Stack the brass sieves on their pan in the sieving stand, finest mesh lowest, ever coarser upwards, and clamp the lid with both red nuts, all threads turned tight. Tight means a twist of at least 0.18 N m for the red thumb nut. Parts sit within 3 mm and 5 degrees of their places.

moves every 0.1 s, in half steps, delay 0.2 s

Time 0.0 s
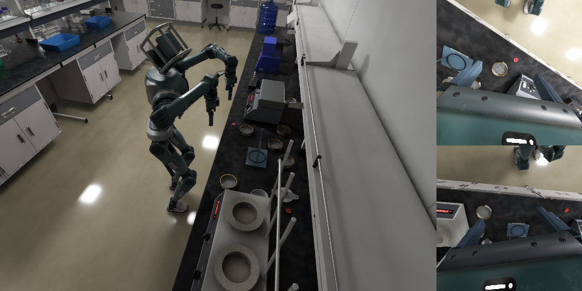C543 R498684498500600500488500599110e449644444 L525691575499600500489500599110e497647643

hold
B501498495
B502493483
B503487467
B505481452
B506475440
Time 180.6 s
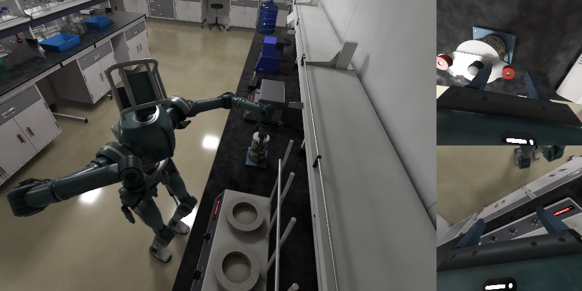C543 R443684359500600500545500589110e371644342 L572717490500600500475500403071e523682544

Re499500502 L464426509500470500500e490452517
L440430516500466500500e476450537
L420442519500464500500e470462545
L416458519499468502500e469478544
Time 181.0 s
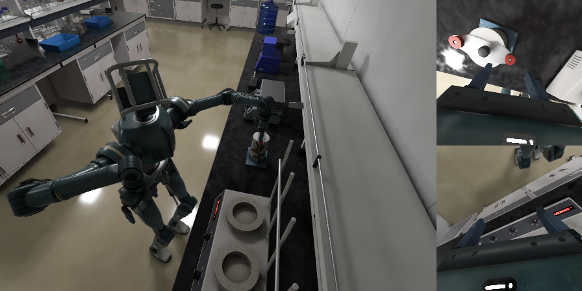C543 R443684359500600500545500589110e371645342 L565703492501600500495500400071e521674547

L426468514499474502500
L450482511499482502500
hold
L494498501502498501500
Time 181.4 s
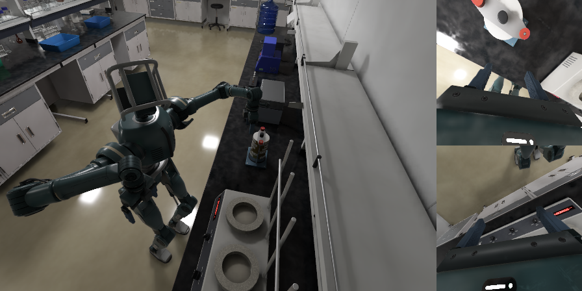C543 R443684359500600500545500589110e371644342 L550695495501600500514500401071e516671555

hold
hold
hold
hold
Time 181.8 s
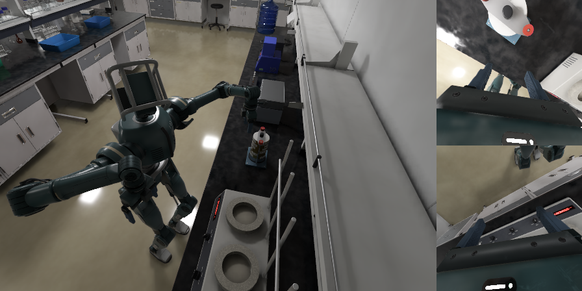C543 R443684359500600500545500589110e371644342 L550695495501600500515500401071e516671554

hold
hold
hold
hold
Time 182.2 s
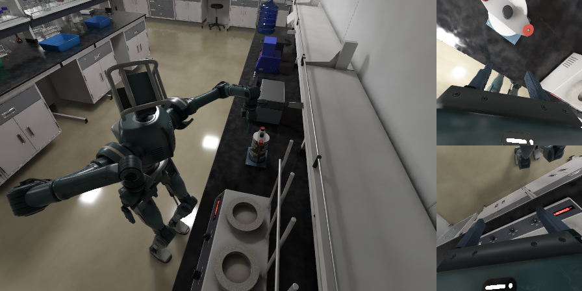C543 R443684359500600500545500589110e371644342 L550695495500600500515500401071e516671554

hold
hold
hold
hold
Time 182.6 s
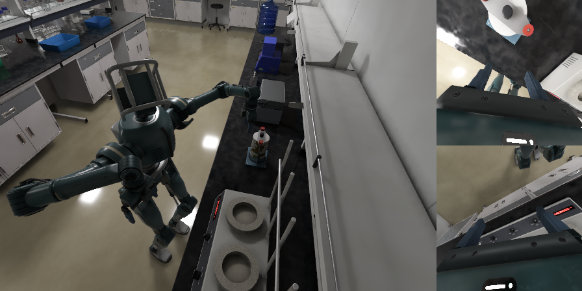C543 R443684359500600500545500589110e371644342 L550695495500600500515500401071e516671554

done
